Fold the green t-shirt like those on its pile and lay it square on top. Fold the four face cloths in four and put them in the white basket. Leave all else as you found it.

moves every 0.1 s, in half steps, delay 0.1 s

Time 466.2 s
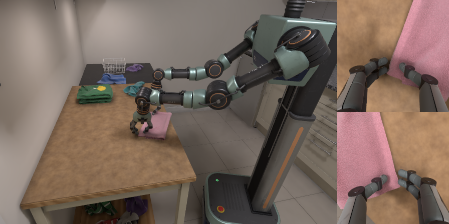C530 R480652513482596479407491537021t500480645i512519646m488518647e569583526 L471652462488596524599508515024t500522646i512481646m488481646e554580431

Rt500505500i500496500m500495500 Li500505500
R500502500t500501500i500496500m500494500 Lt500501500i500505500m500504500
Ri500496500m500494500 Li500505500m500504500
Rt500499500i500496501m500494500 Lt500501501i500505500m500504500
Ri500496501m500494500 Li500505500m500504500
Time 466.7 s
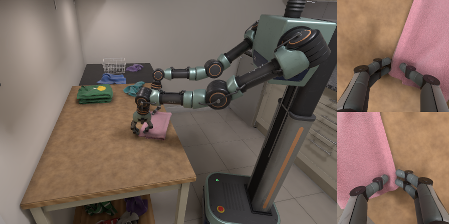C530 R480652513483596479407491537014t500481646i512514646m488511647e569583526 L471652462488596525599509515020t500523645i512488646m488486646e554580431

Ri500495500m500494499 Lt500501501i500505500m500504500
Ri500494499m500493499 Li500505500m500504500
Ri500493499m500493499 Li500505500m500505500
Rm500494500 Li500505500m500505500
Rt500501500i500495500m500494499 Li500505500m500505500
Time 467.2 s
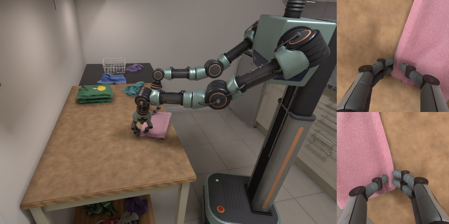C530 R479652513482596479407491537008t500480646i512506646m488506647e569583526 L471652462488596525599509515014t500524645i512495647m488491647e554580431

Ri500495500 Li500505500m500505500
Rt500502499i500499500m500497498 Lm500505500
Rt500513495i500493496m500489495 L504506501m500506500
Rt500523490i500487492m500482491 Lt500494499i500504498m500504498
R501504498t500528486i500482489m500479488 L504504501t500483495i500512494m500511494
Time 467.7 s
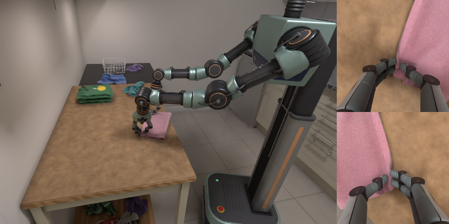C530 R480652513482596479407491537000t500483645i512501645m488501646e569583526 L470652462488596524598509515009t500524646i512500647m488496647e554580431

Rt500525487 Lt500473489i500518489m500518489
Ri500485491 Lt500474488i500517490m500518490
Lt500480490i500514491m500514492
Ri500488493 L503502500t500479490i500515491
R503502500 L503504500t500478489i500516490m500514492
hold
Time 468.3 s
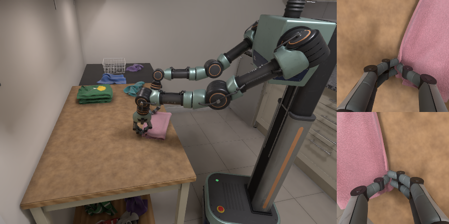C530 R479652513482596479407491537000t500485644i512497643m488500646e569583526 L471652462488596524598509515000t500516643i512504644m488503643e554580431

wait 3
R503504500
hold
hold
R506486499 L506486499
R510470500 L511470498
R511460498t500521489i500490494m500482490 L513460499t500481491i500514491m500512493
R513460499t500516493i500494497m500487493 L513460499t500487495i500510495m500508496
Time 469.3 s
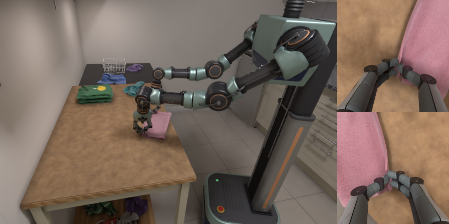C530 R480650513483596479407491537000t500485644i512496643m488500646e570585526 L471650462488596524599509515000t500516643i512504644m488504643e556582431

R510474500t500510496i500499499m500491496 L510474500t500493498i500505498m500503499
hold
L500498500t500492497m500504498
Li500506497
Ri500497499
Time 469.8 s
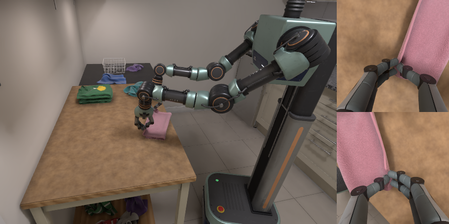C530 R481644513482596479408491537000t500485644i512497643m488500646e572586525 L473645462488596524598509515000t500516644i512504645m488503644e558584432

hold
R507492498 L507492498
R511484498498498499500 L511484498500502500500
R520474497496494499500 L520472497503506500500
R530466497496492499500 L531464495504508498500
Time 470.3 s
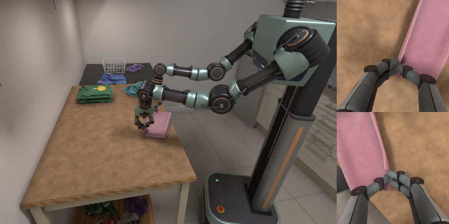C530 R482643513483596479407491536000t500485644i512497643m488500646e572587525 L473643462488596524599509514000t500516644i512504645m488503644e559585432

R538462496497492498500 L538460493502508497500
R539464494497490498500 L540462492502508497500t500490496i500507496m500506497
R540468492494490498500 L543468492505510496500t500491497i500506497m500505498
R545470493491492496500 L546472491507510498500t500490496i500507496
R546474494488492496500 L549476491508508499500t500487495i500509495m500507496
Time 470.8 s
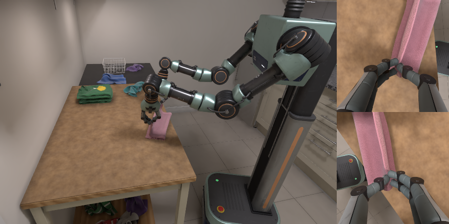C530 R492634511486595473404494529000t500485644i512497643m488500646e578592523 L483634460492595529600506507000t500516644i512504645m488504644e565591430

R549478494486492495500t500513495i500495498m500489495 L551478491510508500500t500485493i500511494m500510495
R552484493485492497500t500512495i500496498m500490495 L551482491510508500500t500482492i500513493m500511494
R554488495483490503500t500510496i500497499m500491496 L551488491508510499500t500485493i500511494m500510495
R545492496485490507500t500511496 L545492493506508499500t500482492i500513493m500511494
R535494496488492506500 L536494494503506500500t500488495i500509495m500507496
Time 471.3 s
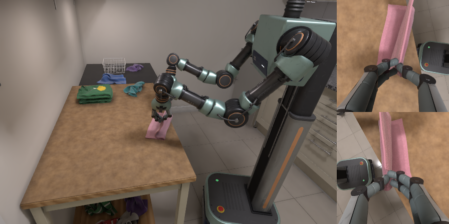C530 R505629509490591460402499522000t500485645i512497643m488500646e587598525 L497629458495593537600506499000t500516644i512504645m488504644e575599426

R524498498492496504500 L525496496503506500500t500491497i500506497m500505498
Rm500490496
R503498500
Rt500511495i500496498 Lt500491496
hold
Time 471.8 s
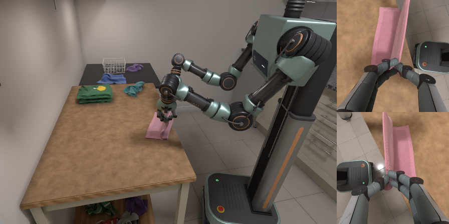C530 R510628508488588454402496518000t500485645i512497644m488500646e592601527 L502628457496592539600506495000t500516645i512504645m488504644e579601425

L503498500
Ri500497499
hold
hold
Rt500512495
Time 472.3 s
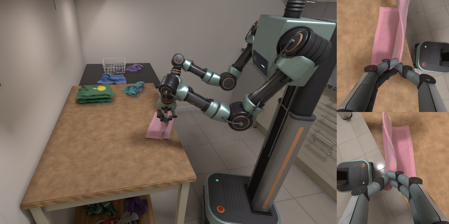C530 R510628508488588454402496518000t500485645i512495643m488500646e592601527 L502628457496592539600506495000t500516645i512504645m488504644e579601425

hold
hold
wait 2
R492500501503500500500 L492500501497498500500
R480504503507502498500 L483504503496496499500
R469510505511504495500 L472510504494494498500
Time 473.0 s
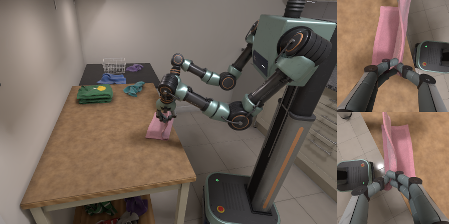C530 R509628509489589456402497518000t500485645i512495643m488500646e591601527 L500628457496592538600506496000t500516645i512504645m488504644e578600425

R461514506515506493500 L462514504493494500500
R459518505515508493500 L461520506492494501500
R460522503516506495500t500513495i500497499m500489495 L462522507490494500500
R465526504514504498500 L466524505490494500500
R468528504512504501500t500516493i500495498m500487494 L469528505492494501500
